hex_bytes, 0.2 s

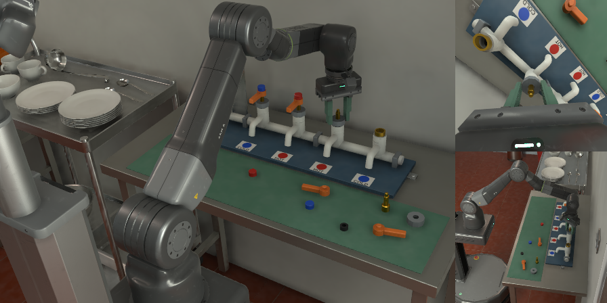R 228 782 1314, 0 100 0, -97 0 -26, 39. Base. Camera 894, -5 55 83, 100 9 0

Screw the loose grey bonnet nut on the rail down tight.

8008008007FE803CEBB2E800800800
